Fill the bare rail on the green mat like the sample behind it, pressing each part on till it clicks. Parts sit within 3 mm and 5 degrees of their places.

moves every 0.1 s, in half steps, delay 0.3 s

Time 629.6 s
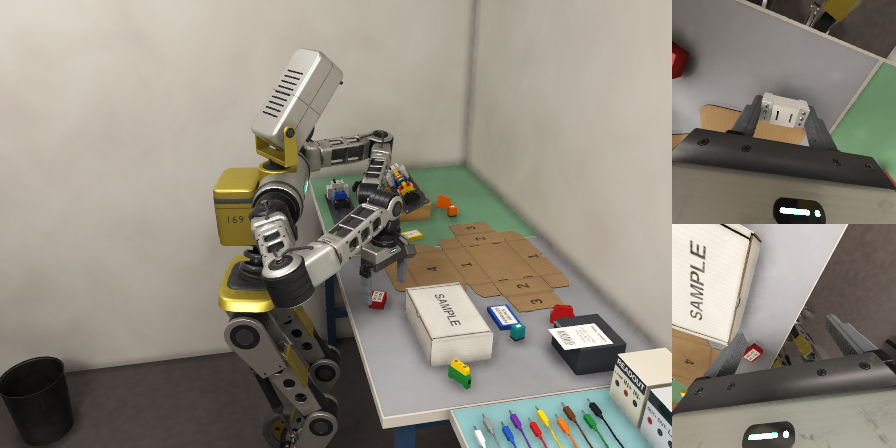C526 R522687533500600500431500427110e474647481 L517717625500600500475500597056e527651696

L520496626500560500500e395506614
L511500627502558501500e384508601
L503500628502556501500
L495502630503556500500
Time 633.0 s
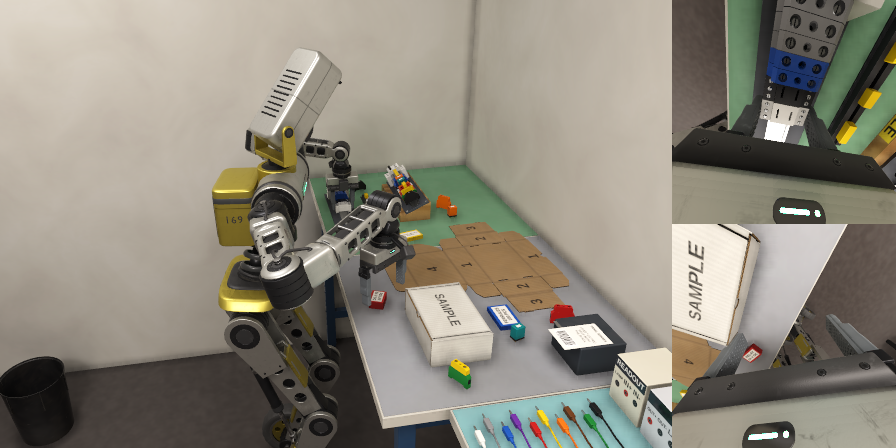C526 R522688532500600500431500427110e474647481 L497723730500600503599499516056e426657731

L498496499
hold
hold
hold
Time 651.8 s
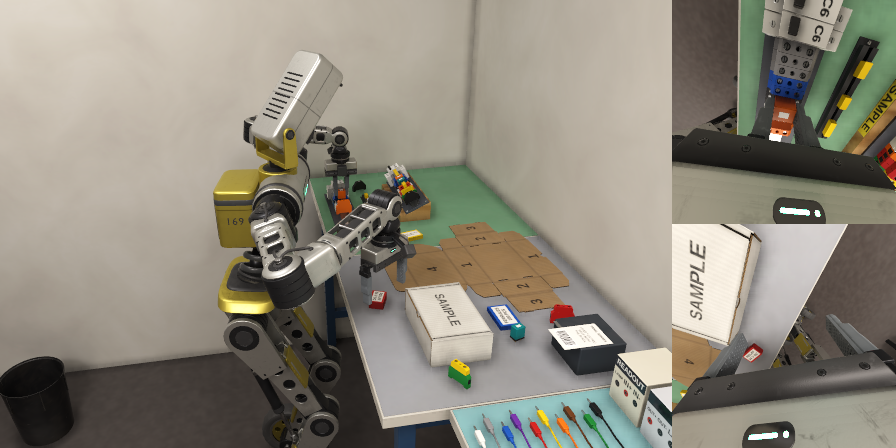C526 R522687533500600500431500427110e474647481 L496712737500600500599500516027e424648730

L500510500504500501500
L500512503507500500500
L500516500497500500500
L500520500488500499500
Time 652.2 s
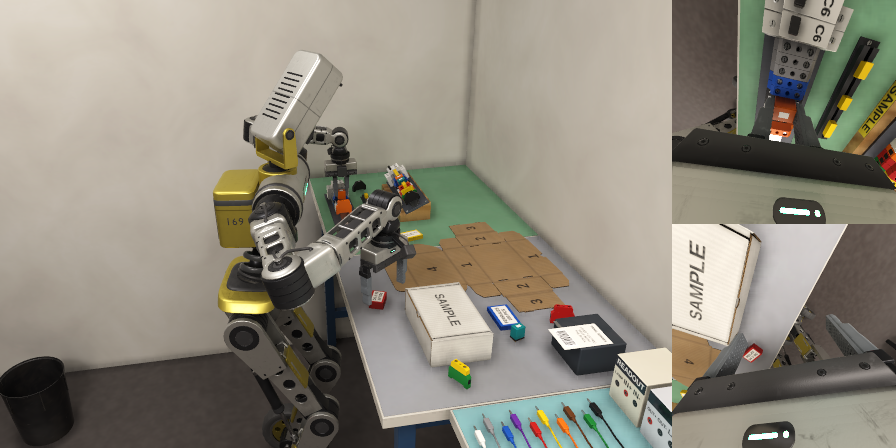C526 R522687533500600500431500427110e474647481 L496713737500600501599500516027e424647730

L500524500497500500500
L502528501509500501500
L500526500500500500500
L501530498488500499500
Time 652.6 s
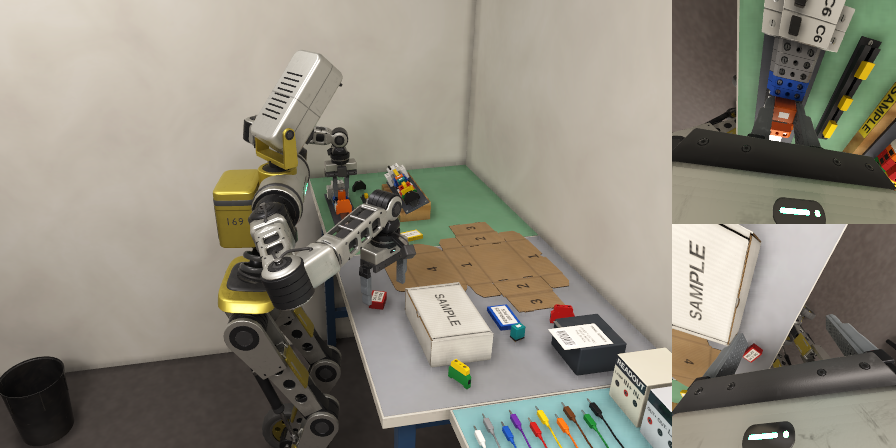C526 R522687533500600500431500427110e474647481 L496713737501600500599499516027e424647730

L501532498492500497500
L501534498502500497500
L500534500503500502500
L498534499502500507500
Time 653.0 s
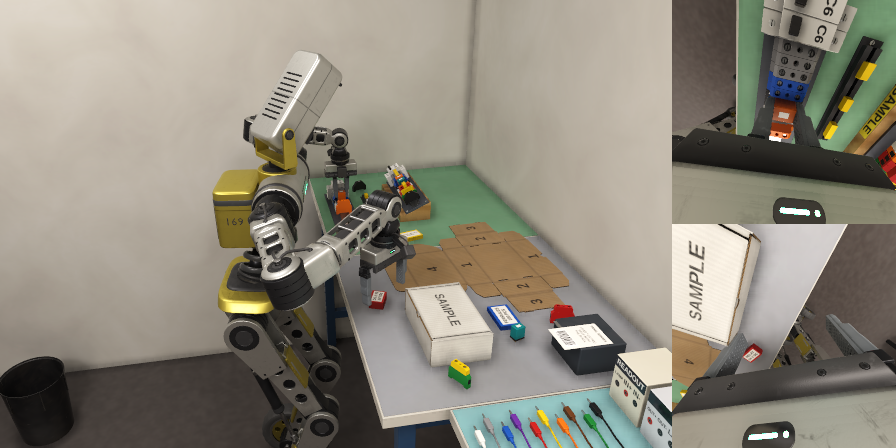C526 R522687532500600500431500427110e474647481 L496714737501600499599500516027e425647730

L500534500
L500534500502500501500e503506502
Le502510501
hold
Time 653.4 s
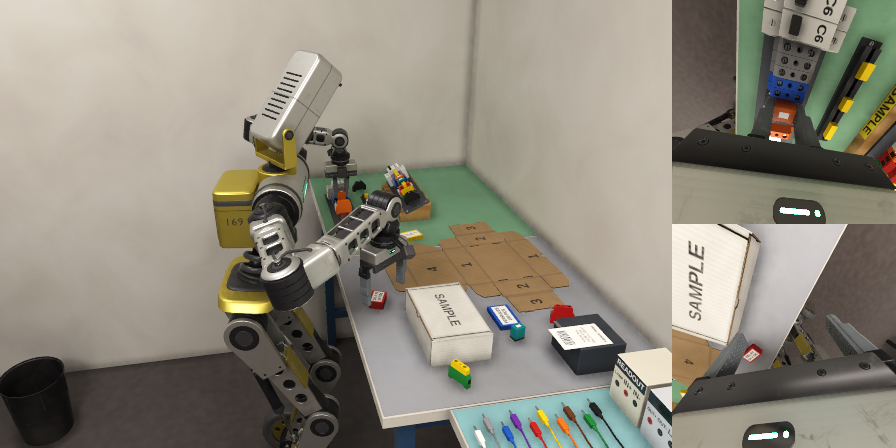C526 R522688532500600500431500427110e474647481 L496714737500600501599500516027e425647731

L500534500500500500500
hold
hold
L500516500
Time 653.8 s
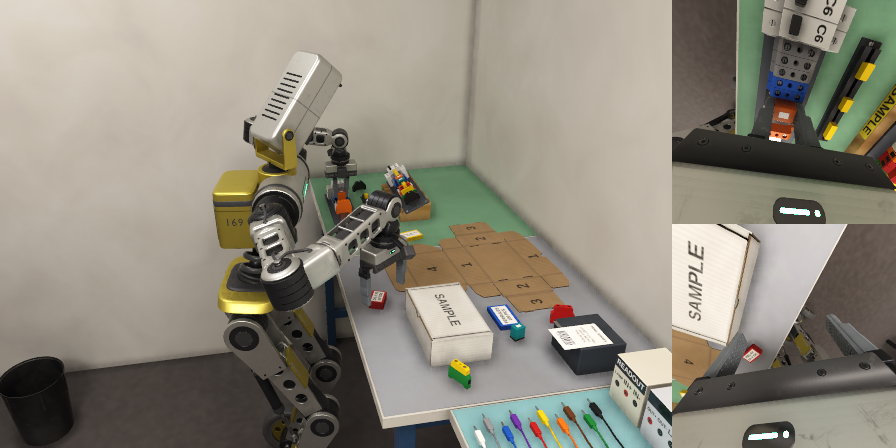C526 R522688532500600500431500427110e474647481 L496714737500600501599500516027e425648730

L500500500
L500496500
hold
hold
hold
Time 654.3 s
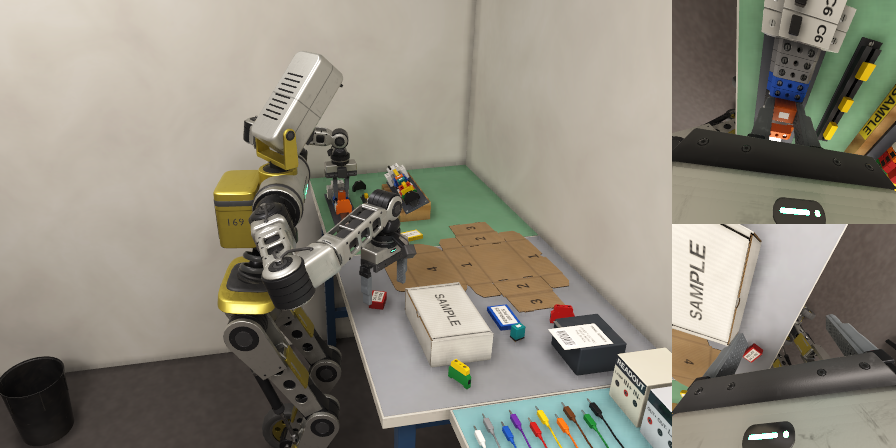C526 R522687533500600500431500427110e474648481 L496714737500600501599500516027e424648730

L501504498496500499500
L501512498494500501500
L501516498502500501500
L500520500509500501500
L500524500500500500500
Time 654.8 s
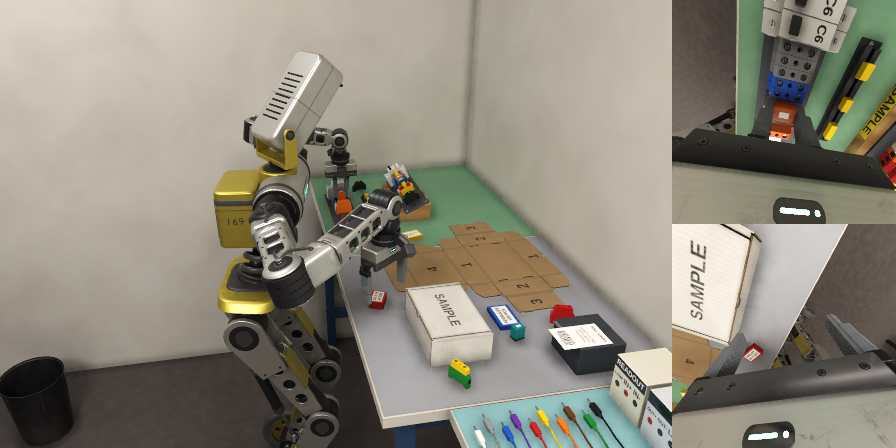C526 R522687533500600500431500427110e474647481 L496714737500600500599500516027e424648730

L501530498488500499500
L501532498492500497500
L501532498502500497500
L500534500500500503500
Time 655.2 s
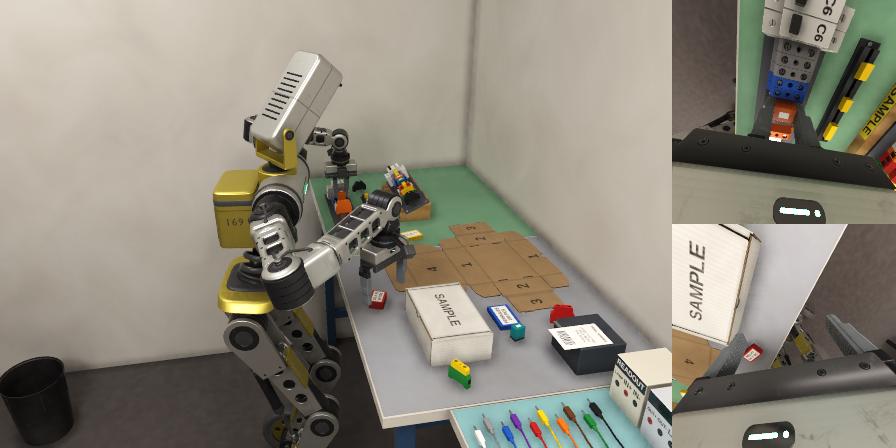C526 R522687532500600500431500427110e474647481 L496714737500600502599500517027e425647730

L500532500500500507500
L500532500502500504500
hold
L500532500502500501500
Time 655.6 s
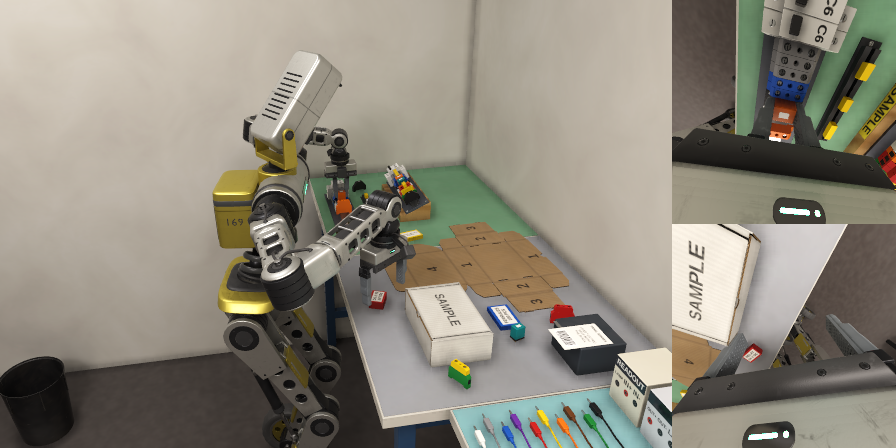C526 R522688532500600500431500427110e474647481 L496714737500600501599500517027e425647731

L500532500500500500500
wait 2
L500514500
L500500500
L500496500
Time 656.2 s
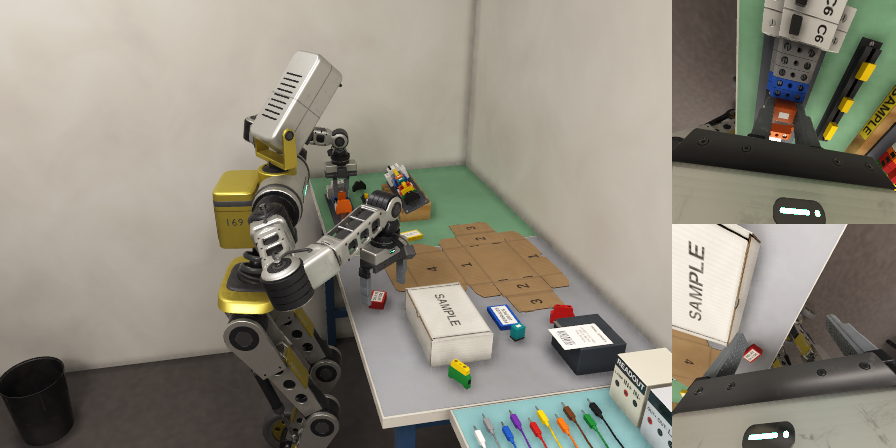C526 R522687532500600500431500427110e474647481 L496714737500600501599500517027e425647730

hold
hold
hold
L500496500500500500510
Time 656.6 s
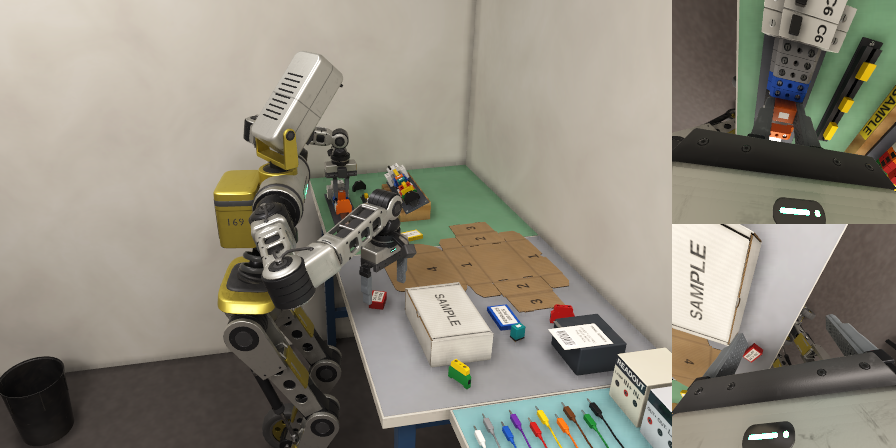C526 R522687533500600500431500427110e474648481 L496714737500600501599500517027e425647730

hold
hold
hold
L500482500e496510499
L500446500
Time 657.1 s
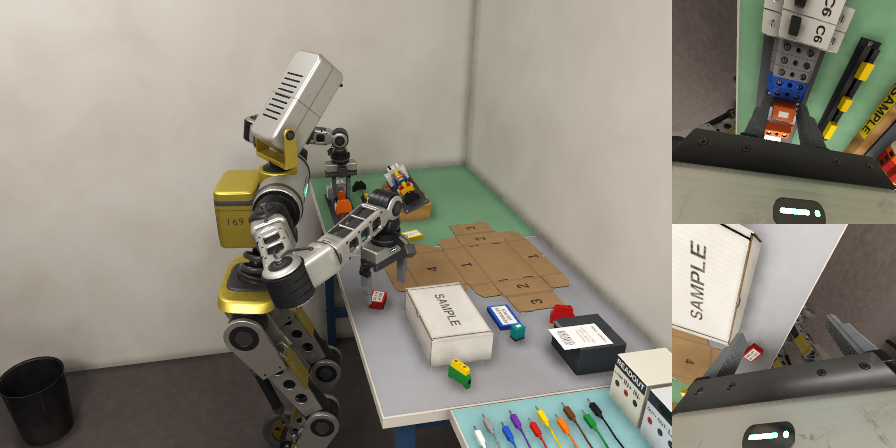C526 R522687533500600500431500427110e474647481 L496713737500600501599500517037e425647730

L516422495500500500492
L543416485
L572436476499502502500
L595472468
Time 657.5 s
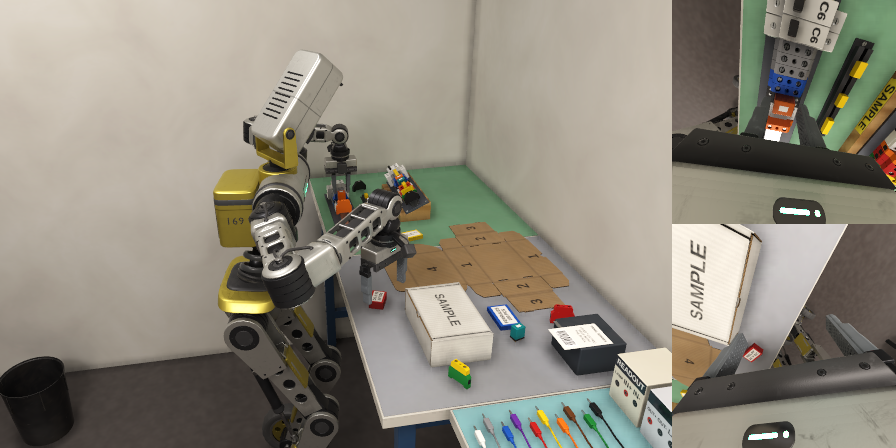C526 R522687533500600500431500427110e474647481 L496705737500600501599500517037e425647730

L599514466
L586556471
L558574478
L530574490
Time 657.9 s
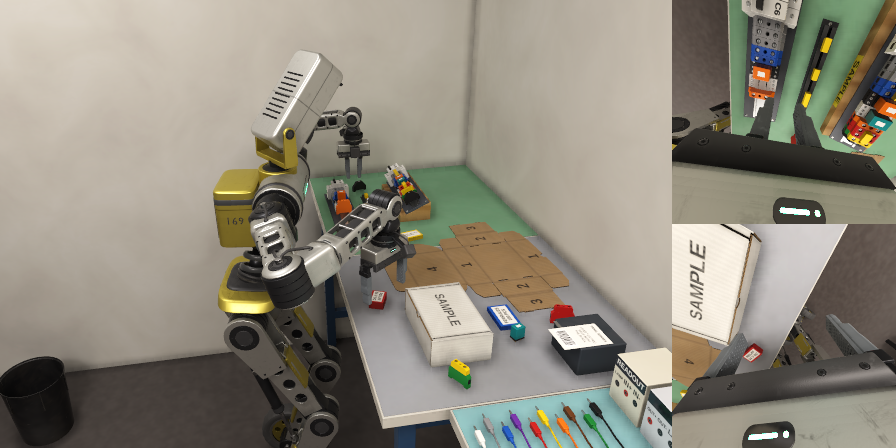C526 R522687533500600500431500427110e474647481 L513695731500600500599500516029e445648738

L508554499
L500524500
L500506500
hold
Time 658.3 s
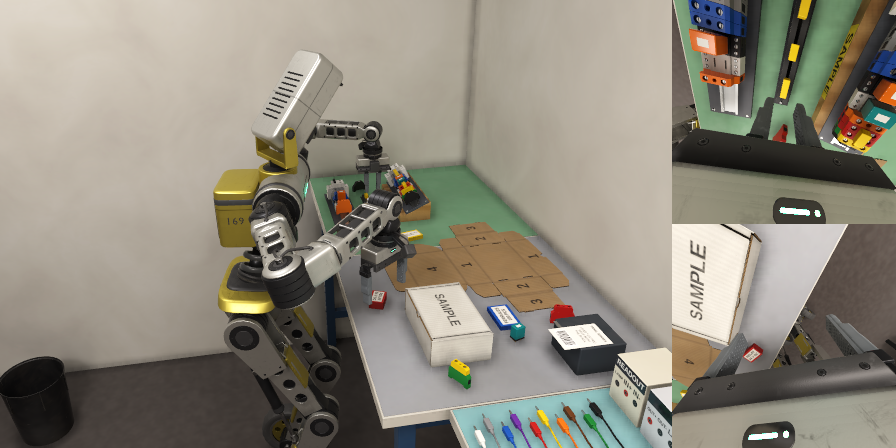C526 R522687533500600500431500427110e474647481 L524709728499600500599501516029e453649739

hold
hold
L498526503
L495554506500498500500
L496558505
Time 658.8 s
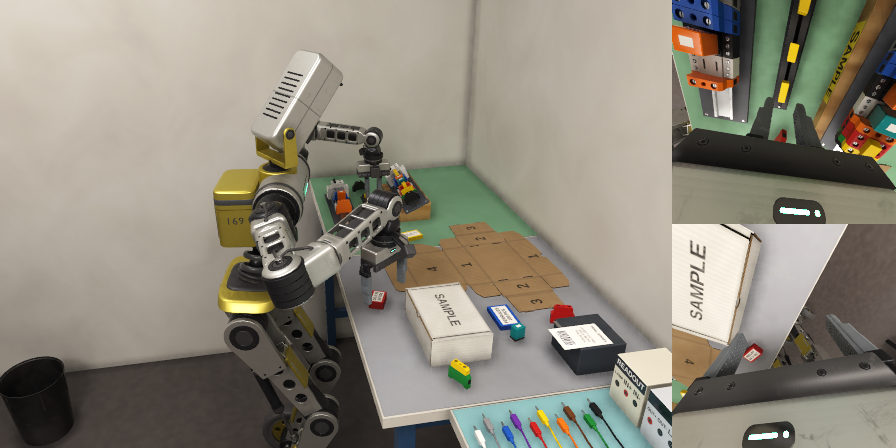C526 R522687533500600500431500427110e474647481 L524711728500600500599500516029e453649739

L500548503
L500528500
hold
hold
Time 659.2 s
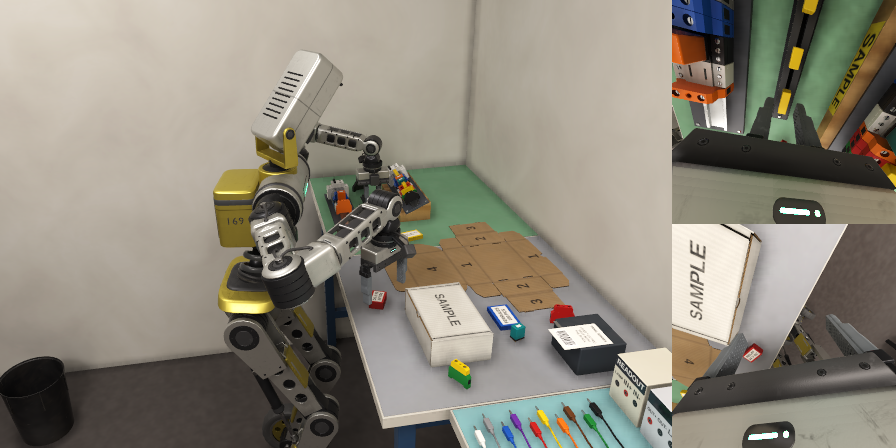C526 R522687533500600500431500427110e474647481 L523721729499600500599501517029e455650739

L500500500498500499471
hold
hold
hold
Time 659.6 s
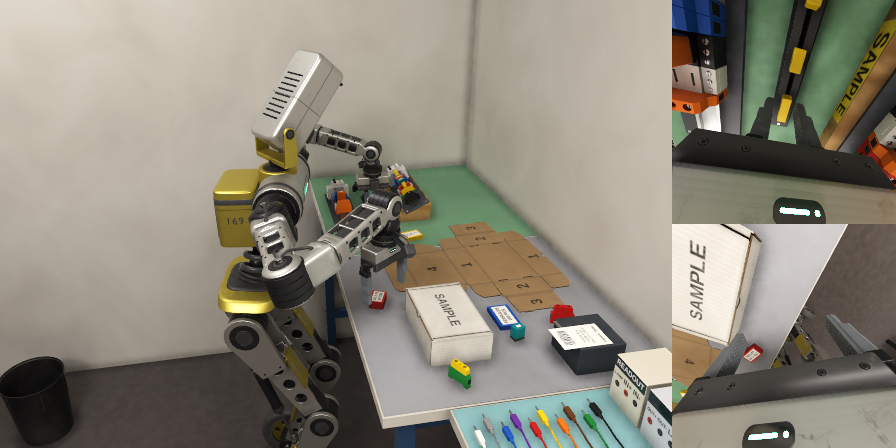C526 R522687533500600500431500427110e474647481 L523724729499600500599500517029e455650739

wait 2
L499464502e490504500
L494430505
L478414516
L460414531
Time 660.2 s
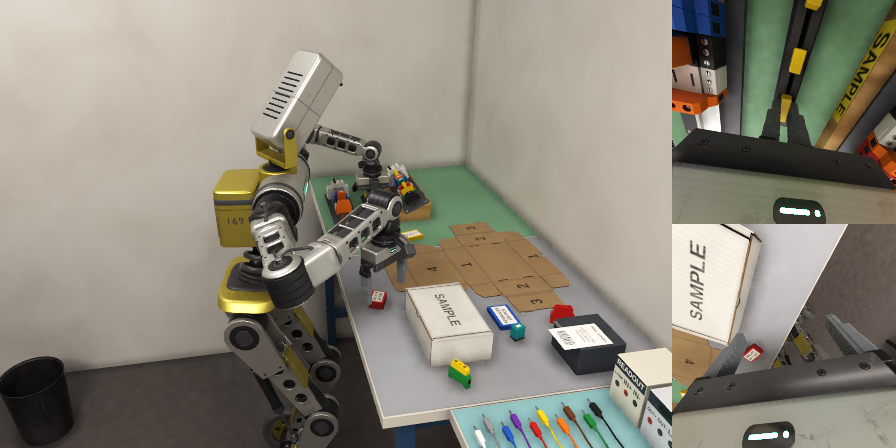C526 R522687533500600500431500427110e474647481 L523724729500600500599500517011e455650739

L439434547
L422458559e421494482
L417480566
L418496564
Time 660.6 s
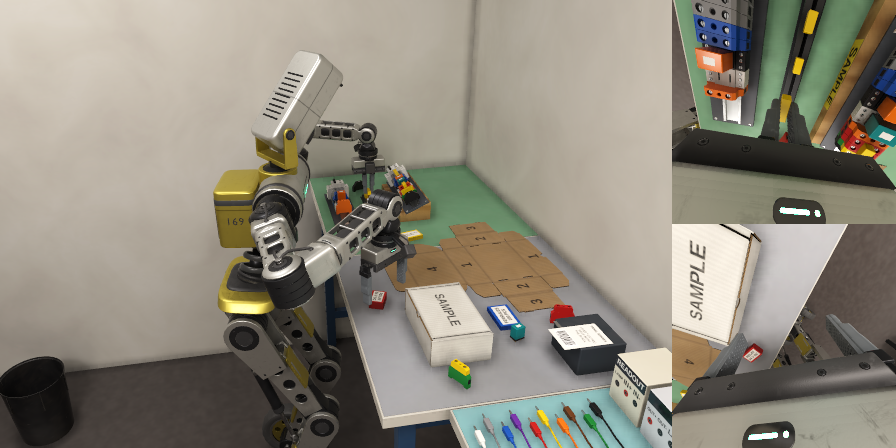C526 R522687533500600500431500427110e474647481 L519706733500600500599500517012e446648738

L428500554
L448500541
L475500521
L492500507
